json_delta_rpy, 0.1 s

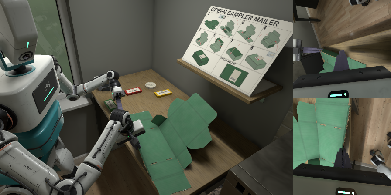R 502 -32 57, 25 28 -93, -90 -27 -33, 3. L 415 189 52, 23 -71 -67, -20 64 -74, 0. Base. Camera 506 -677 775, 4 83 -56, 100 -4 2

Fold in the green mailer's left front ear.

{"right": {"grip": 0.00}, "left": {"position": {"x": 14.9, "y": -5.1, "z": -3.5}}}
